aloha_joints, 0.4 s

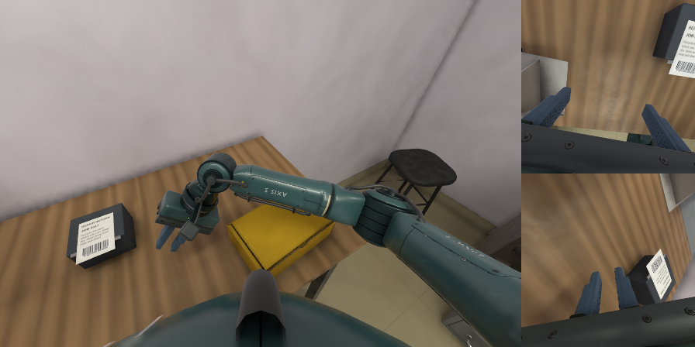R joints 60 0 -76 87 -98 67 64, 331 200 109, -28 59 -76, -13 76 63, 21. L joints 65 126 -70 124 -78 81 -155, 201 509 204, 0 0 -100, 42 -91 0, 105. Torso joints 401. Base. Head 0 44. Camera 111 0 532, 72 0 -70, 0 -100 0
[1.138, 2.193, -1.220, 2.168, -1.366, 1.422, -2.708, 0.95, 1.044, 0.007, -1.328, 1.520, -1.703, 1.176, 1.119, 0.19, 0.401, 0.000, 0.000, 0.000, 0.000, 0.768]

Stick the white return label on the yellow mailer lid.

[1.138, 2.194, -1.220, 2.168, -1.366, 1.422, -2.709, 0.95, 0.787, -0.004, -1.298, 1.557, -1.944, 0.762, 1.382, 0.25, 0.400, 0.000, 0.000, 0.000, -0.001, 0.768]
